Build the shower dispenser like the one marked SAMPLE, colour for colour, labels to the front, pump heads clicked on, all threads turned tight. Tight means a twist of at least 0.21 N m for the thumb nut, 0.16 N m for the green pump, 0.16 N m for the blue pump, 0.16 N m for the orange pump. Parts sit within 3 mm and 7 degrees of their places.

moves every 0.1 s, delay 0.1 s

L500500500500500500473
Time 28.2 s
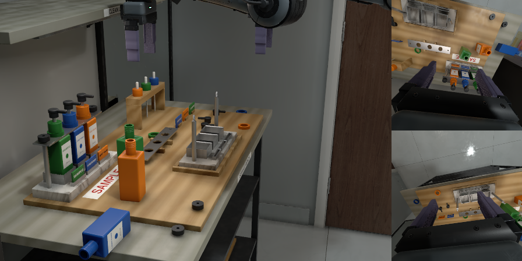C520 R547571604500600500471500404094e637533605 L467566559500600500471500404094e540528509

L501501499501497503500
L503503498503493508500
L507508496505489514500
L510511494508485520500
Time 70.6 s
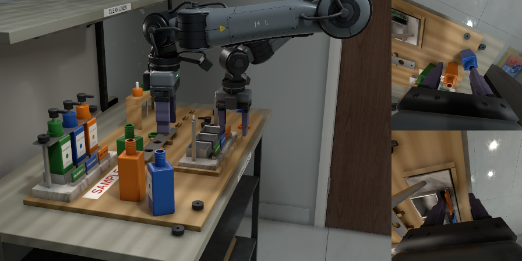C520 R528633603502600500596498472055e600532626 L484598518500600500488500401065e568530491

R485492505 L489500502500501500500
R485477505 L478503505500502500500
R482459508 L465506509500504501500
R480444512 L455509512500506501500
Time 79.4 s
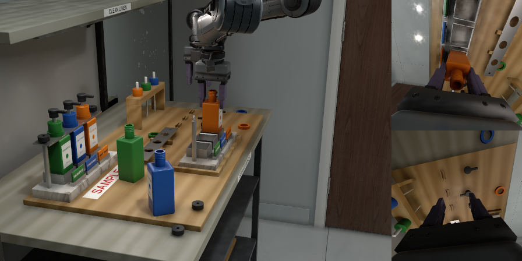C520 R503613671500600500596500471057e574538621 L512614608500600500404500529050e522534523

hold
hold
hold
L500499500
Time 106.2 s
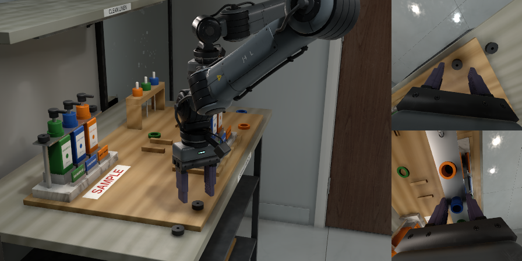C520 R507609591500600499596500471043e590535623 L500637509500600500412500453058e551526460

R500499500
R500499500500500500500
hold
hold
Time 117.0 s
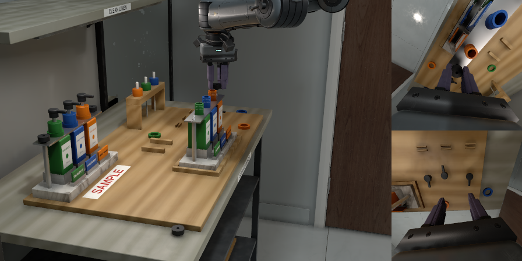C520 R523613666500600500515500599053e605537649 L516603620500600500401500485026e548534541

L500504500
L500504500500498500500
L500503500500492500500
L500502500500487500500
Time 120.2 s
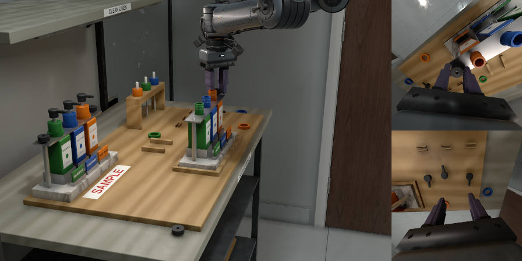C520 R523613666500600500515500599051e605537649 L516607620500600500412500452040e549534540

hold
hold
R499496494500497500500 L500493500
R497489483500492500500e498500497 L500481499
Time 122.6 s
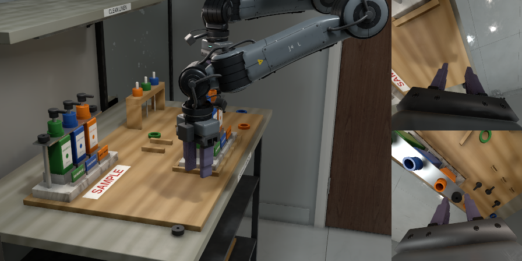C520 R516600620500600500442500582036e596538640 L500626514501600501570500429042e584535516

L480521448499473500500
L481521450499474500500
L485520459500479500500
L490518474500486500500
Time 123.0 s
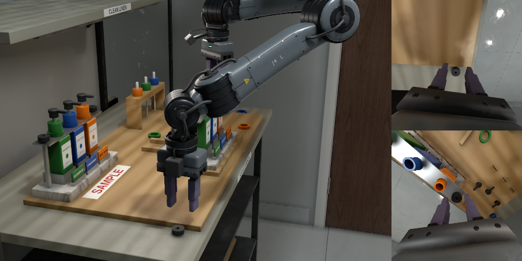C520 R515600619500600500442500582036e596538640 L492636492500600500593500463042e569537517

L495514488499493500500
hold
L500501500
hold
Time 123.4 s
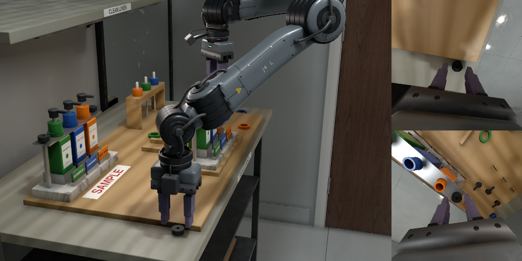C520 R516600619500600500442500582036e596538640 L490640487500600500596500472042e561537514

hold
L500507500
L500515500
L500515499
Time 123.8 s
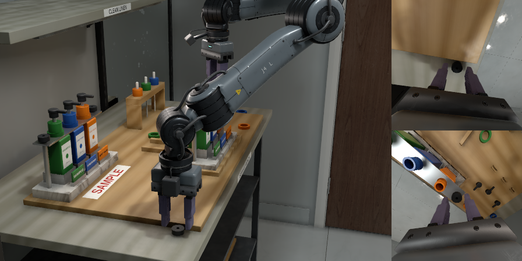C520 R516600619500600500442500582036e596537640 L490643487500600500596500472042e561537514

L501511499
L501506500
hold
hold
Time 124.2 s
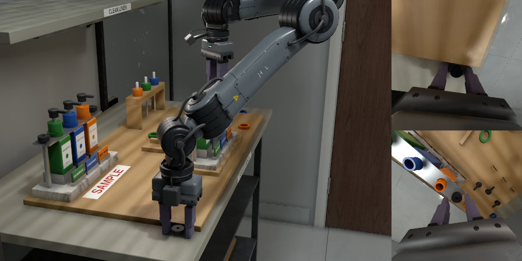C520 R516600619500600500442500582036e596538640 L490647487500600500596500472042e557537513

L500500500500500500460
L500500500500500500460
L500500500500500500460
L500500500500500500460
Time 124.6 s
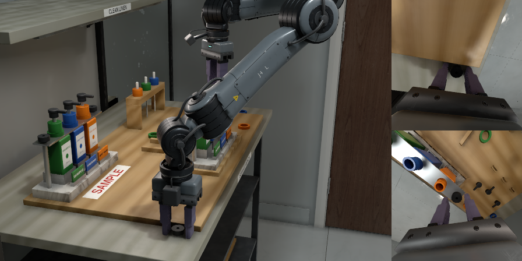C520 R516600619500600500442500582036e596538640 L490647486500600500596500472034e557537513

hold
hold
R500501500 L500498501
R500507500 L500487503500499500500
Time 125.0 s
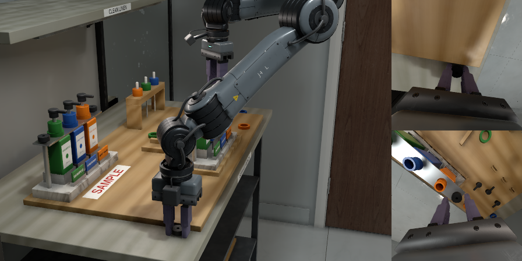C520 R516600619500600500442500582036e596538640 L490647487500600500596500472025e557537513

R500513500 L501474509500496500500
R501514500 L504469528500488500500e528502522
R501512501 L506468545500480500500e531500529
R501507501 L507469554500476500500e530498531
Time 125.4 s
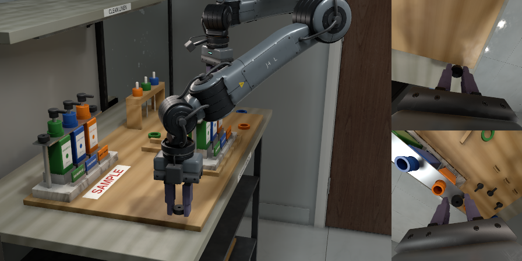C520 R516606619500600500442500582036e594537645 L491635495500600500599500484025e565538518

L507469555500474500500e527497526
R499500499500500500500 L507469556500474500500e524496517
L508469556501475500500e521496508
L508470557501475500500e515497500
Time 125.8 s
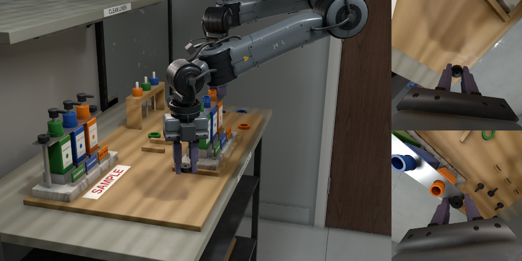C520 R516607620500600500442500582036e594537647 L495622518499600500598501522025e578536529

L507470556500474499500
L507469556500474499500
L507469555500475500500
L507471554500476500500
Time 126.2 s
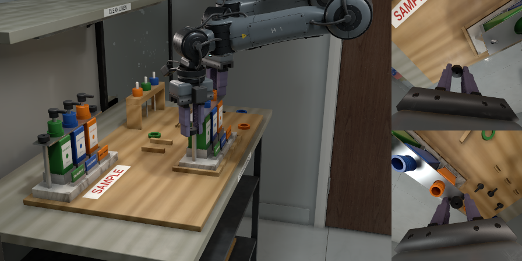C520 R516607620500600500442500582036e594537647 L498608543500600500582501557025e581536525

L506474551501477499500
L505485537501483499500
L503497523500489500500
R501500500 L502502511500495500500
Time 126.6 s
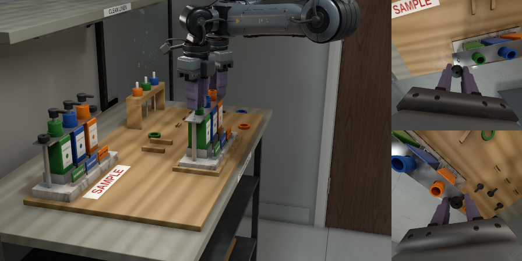C520 R516607620500600500442500582036e594537647 L501599562500600500562500579025e569537516

L500501504
hold
L499500499500500500500
hold
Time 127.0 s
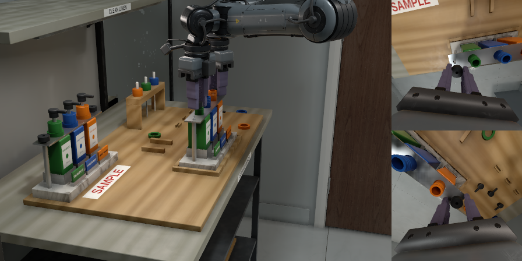C520 R516607620500600500442500582036e594537647 L501600563500600500560500580025e568537518

hold
hold
L499500500
L497502499
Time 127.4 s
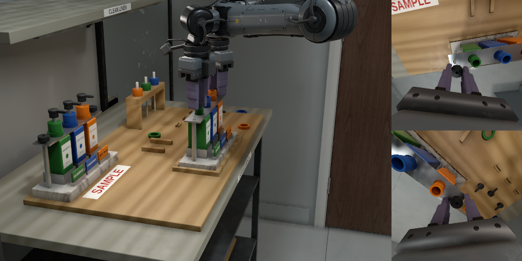C520 R516607620500600500442500582036e594537647 L501600563500600500560500580025e568537518

L496503499
L496504499
L497505499
L498505500
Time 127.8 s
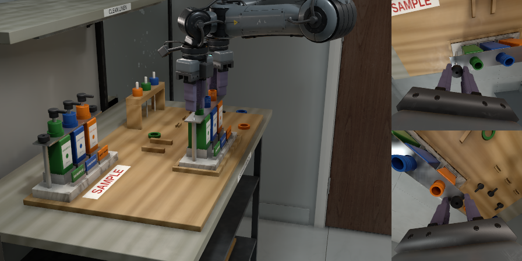C520 R516607620500600500442500582036e594537647 L499601563500600500560500580025e569537520

L499504500
L500504500
L500505499
L500505500
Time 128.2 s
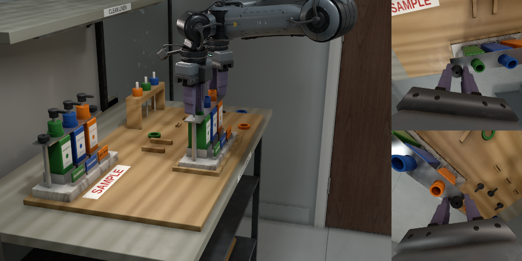C520 R516607620500600500442500582036e594537647 L499603563500600500560500580025e570537523

L500504501
L500503500500495500500
L500502499500488500500
L500501500500485500500
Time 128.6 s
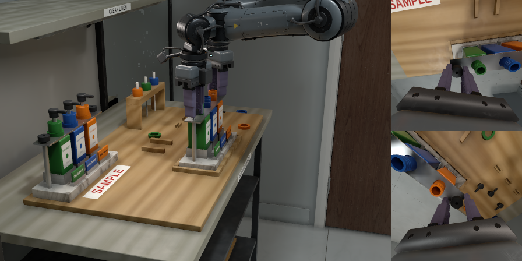C520 R516607620500600500442500582036e594537647 L499605563500600500555500583025e571537526

L500501500500485500500
L500501500500485500500e499500504
L500501500500485500500
L500502500500490500500
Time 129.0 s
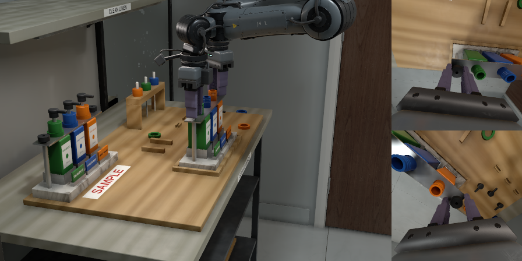C520 R516607620500600500442500582036e594537647 L499606563500600500534500594025e572537529

L500503500
L500504500
L500504500
hold
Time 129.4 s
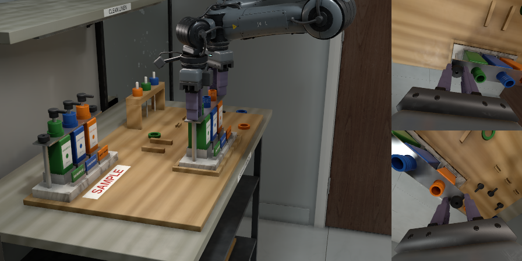C520 R516607619500600500442500582036e594537646 L499607563500600500528500596025e572537531

hold
hold
hold
hold
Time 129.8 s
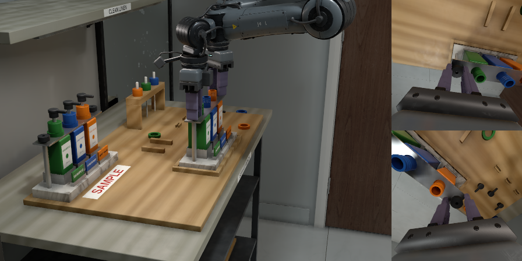C520 R516607620500600500442500582036e594537647 L499607563500600500528499596025e572537531

hold
hold
R500500500500500500463 L500503500
hold
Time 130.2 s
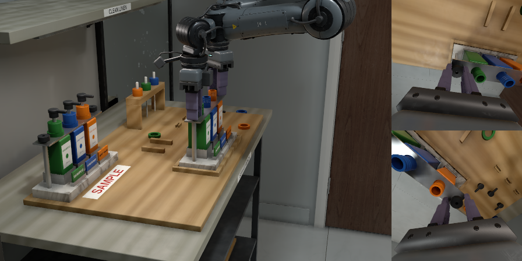C520 R516607620500600500442500582036e594537647 L499607563500600501528499596025e572537531

hold
hold
hold
hold
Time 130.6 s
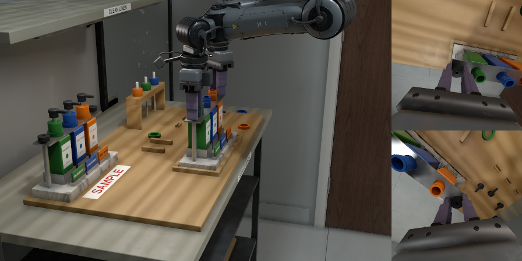C520 R516607620500600500442500582025e594537647 L499607563500600501528499596025e572537532

hold
hold
R500499500500505500500 L500502500499506500500
R500499500500519500500 L500502500499519500500
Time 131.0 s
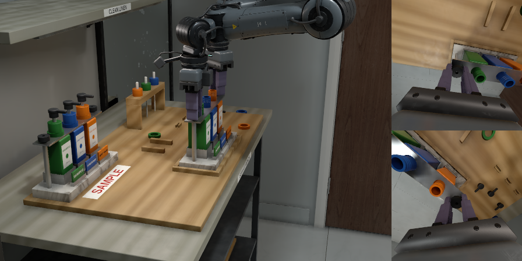C520 R516607620500600500443500582025e594537647 L499607563500600500529500596025e572537532

R500499500500533500500 L500502500500533500500
R500500500500546500500 L500502500500546500500
R500500500500554500500 L500502500500554501500
R500500501500556500500 L500502500500557500500
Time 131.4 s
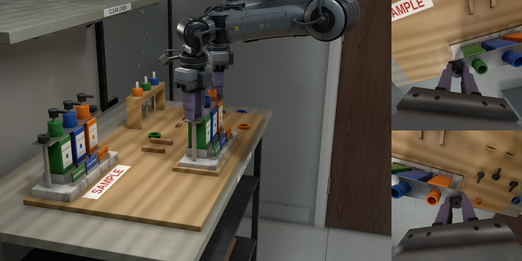C520 R516607619500600500496500600025e597537644 L499607563500600500575500566025e573537526

R500500501500556500500 L500502500500558500500
R500500501500557500500 L500502500500558500500
R500499501500556500500 L500502500500557500500
R500500501500556500500 L501502500500558500500
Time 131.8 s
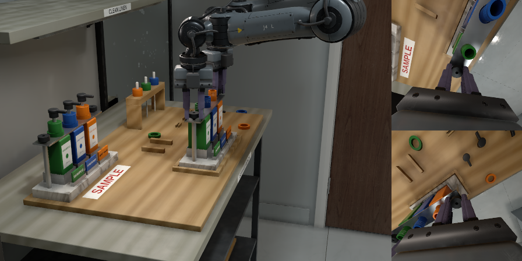C520 R516607619500600500573500569025e601538642 L499607563500600500599500487025e574537520

R501500501500557500500 L501502500500558500500
R501500501500556500500 L501502500500557500500
R501500501500556500500 L501502500500558500500
R501500501500556500500 L501502500500558500500
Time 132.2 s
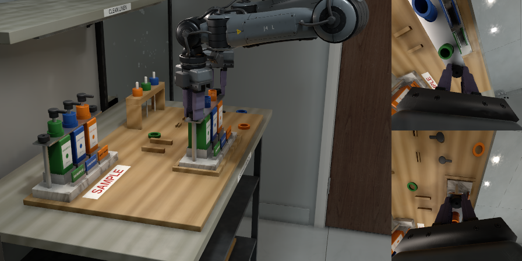C520 R516607619500600500599500490025e603538640 L499607563500600500555500416025e575537517

R501500501500556500500 L501502500500558500500
R502500501500557500500 L501502500500558500500
R502500501500557500500e494499488 L501502500500557500500
R502500501500556500500 L501502499500557500500e489500496
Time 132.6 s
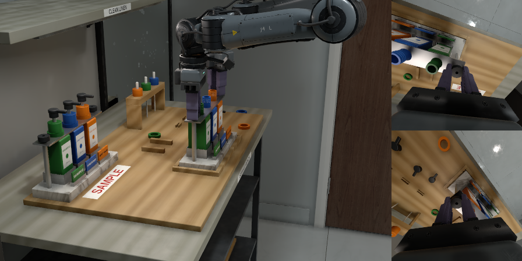C520 R516607619500600500557500418025e602538637 L499607563500600500472500404025e574537515

R502500500500556500500 L501502499500558500500
R502500500500556500500 L501502499500557500500
R501500500500556500500 L501502499500557500500
R501500500500556500500 L501501499500558500500
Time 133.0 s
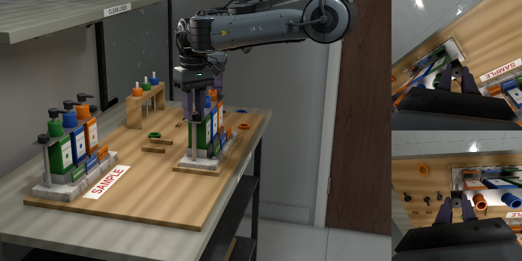C520 R516607620500600500475500403025e599537631 L499607563500600500409500458025e569537514

R501500500499556500500 L501501499499558500500
R501500499500556500500e494497485 L500501499499558500500e472498488
R501500499500556500500e499499498 L500501499500557500500
R500500499500556500500e501500500 L500501499500557500500
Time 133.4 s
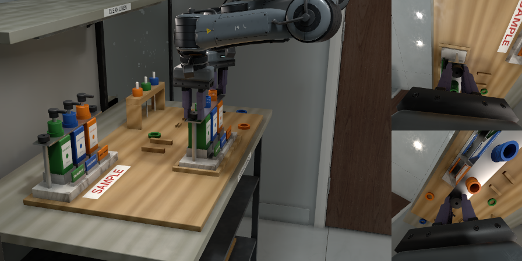C520 R516607620500600500410500456025e595536623 L499607563500600500409500542025e560537512

R500500499500556500500e500500500 L500501499500558501500
R500500499500557500500e501501500 L500501499500558501500
R500500499500556500500e501501500 L499501499500558500500
R500500499500556500500e500500499 L499501499500558500500
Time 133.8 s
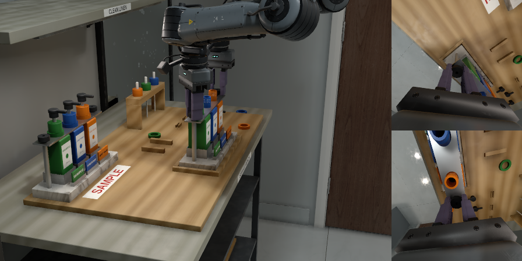C520 R516607620500600500408500539025e595536623 L499607563500600500472500596025e546533504

R500500500500556500500e501500501 L499501500500557501500
R499500500500556500500e500500500 L499501500500557500500
R499500500500553500500e499500499 L499501500500554500500
R499500500500544500500e500501500 L500501500500545501500
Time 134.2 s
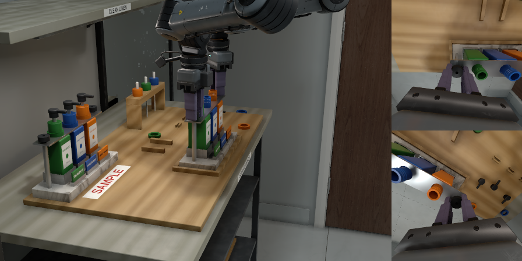C520 R516607620500600500468500595025e595536623 L499607563500600500554500584025e534528498

R499499500500532500500e500501501 L500501500500532500500
R499499500500516500500 L500501500500517500500
hold
hold
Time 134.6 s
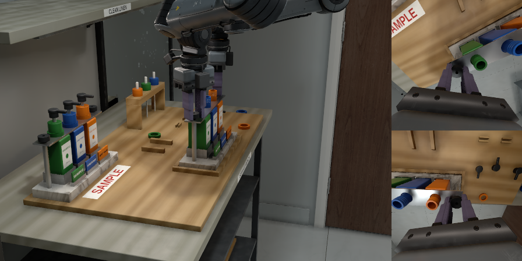C520 R516607620500600500507500600025e595536623 L499607563500600500582500558025e528525495

R499499500500500500510 L500501500500500500510
hold
hold
hold
